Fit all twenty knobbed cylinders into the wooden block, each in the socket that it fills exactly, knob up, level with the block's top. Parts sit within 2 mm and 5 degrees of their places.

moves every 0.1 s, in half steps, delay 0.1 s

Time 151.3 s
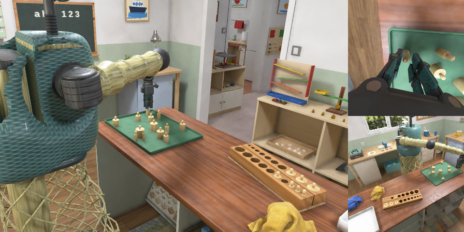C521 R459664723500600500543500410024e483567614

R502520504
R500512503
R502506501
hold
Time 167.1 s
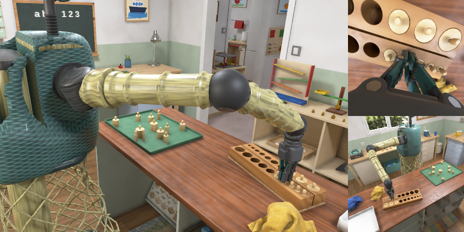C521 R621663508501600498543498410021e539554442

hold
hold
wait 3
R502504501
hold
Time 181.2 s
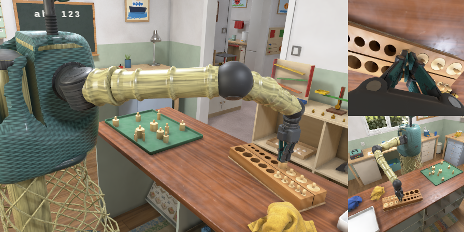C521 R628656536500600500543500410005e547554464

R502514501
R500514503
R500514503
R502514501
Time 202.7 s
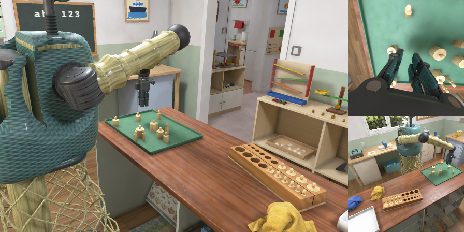C521 R451647689499600500542500409024e503538595

R462526541e461512535
R480540525e476516524
R492552512e486516517
R499546504e492510509
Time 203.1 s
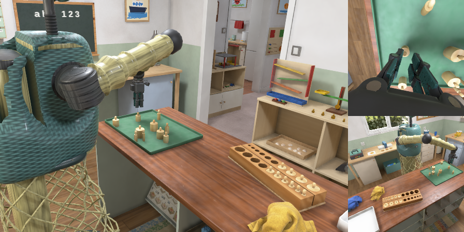C521 R445655695499600500542500409024e498545601

R502532501
R502518501
hold
hold
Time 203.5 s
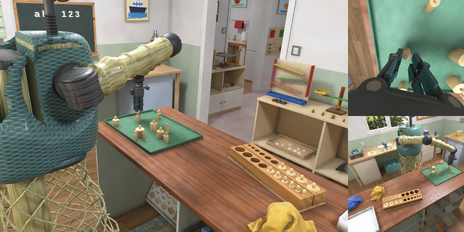C521 R445659695499600500542501409024e497547602

hold
R500510503
R499520504
R499530504
R500534503
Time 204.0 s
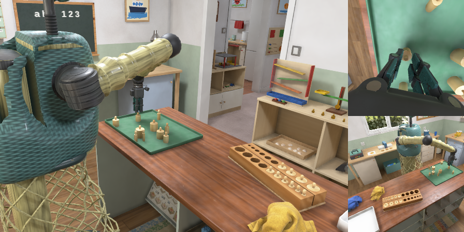C521 R445662695499600500542501409024e496549603

R502530501e497504503
R502522501e499502502
R502512501
R500506503
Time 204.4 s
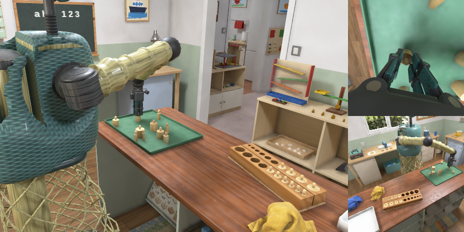C521 R445666695499600500542501409024e496552604

hold
hold
R502504501500500500476
hold
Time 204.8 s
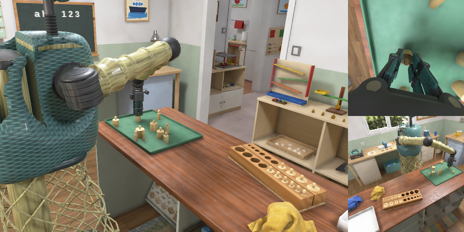C521 R445667695499600500542501409023e496552604

R502502501
hold
R502500501
R502488501
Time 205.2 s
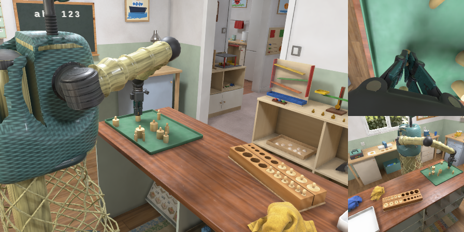C521 R445666695499600501542501409005e496552604

R506470500
R518450489e515448476
R532436475e530440463
R553436461e543436447
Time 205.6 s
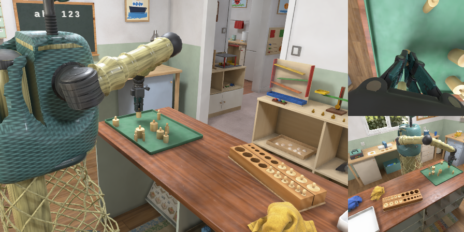C521 R448655692499600501542501409005e500543599

R567448447e552440437
R578462438e558446428
R583472435e557454425
R585482433e554458423
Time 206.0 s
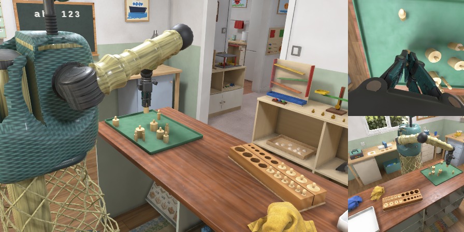C521 R464645679499600501542501409005e513534584

R585488433e552464423
R583494432497500500500e550470422
R583498432e547474422
R586502432e544476419
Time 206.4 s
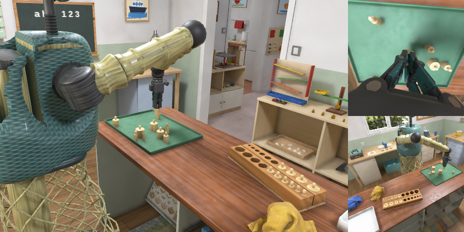C521 R480643666499600501542501409005e522531572

R585504433e541478416
R585504433e540482415
R585502433e537484415
R583502435e532484414
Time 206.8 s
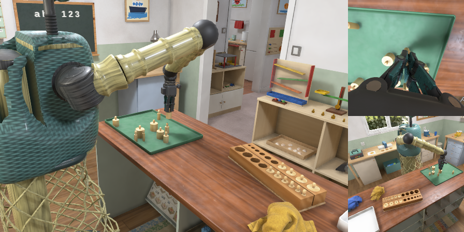C521 R501643649499600501542501409005e535529549

R583504435e528484413
R583504435e527488412
R583502435e525490410
R585504433e522492408
